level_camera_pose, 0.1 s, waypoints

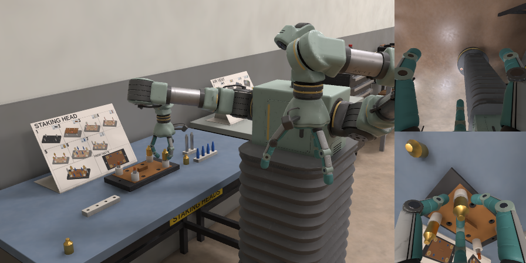R -152 615 1652, 0 100 0, -43 0 -90, 46, tips 0 -31 146, 27 15 146, -27 16 147. L 224 332 816, 0 100 0, -99 0 14, 142, tips 0 82 147, 71 -41 147, -71 -41 147. Base. Camera 698, -1 30 95, 100 2 0
R462654663500600500457500410046t500500500i500500500m500500500 L556583454500600500401500514142t500500500i500500500m500500500 B500500500

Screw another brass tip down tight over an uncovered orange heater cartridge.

R462654663500600500544500410037t500503501i497498501m504498500
